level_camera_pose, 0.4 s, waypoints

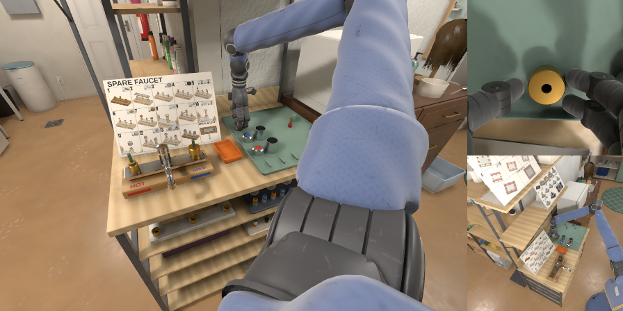R 23 483 882, 0 100 0, 35 0 -94, 41, tips 0 -34 176, 15 30 178, -15 30 178. Base. Head -56 37. Camera 520, 0 61 79, 100 0 0
R506621470500600500535500406041t500500500i500500500m500500500 B500500500 E500500

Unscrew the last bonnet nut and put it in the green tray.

R502608463499600500515500401046t500498500i500503500m500503500 B500501500
